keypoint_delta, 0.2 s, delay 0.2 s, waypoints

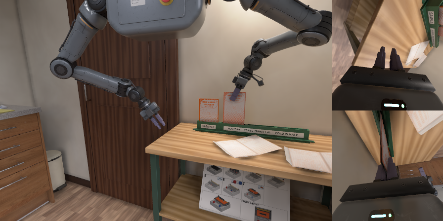R 366 159 1026, -38 91 18, -43 0 -90, 7. L -36 279 957, 58 82 0, 82 -58 -1, 18. Base. Camera 1164, -1 21 98, 100 3 0

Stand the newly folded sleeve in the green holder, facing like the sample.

R500520500497500494503500506 L500500501500500499500500499 B500500500
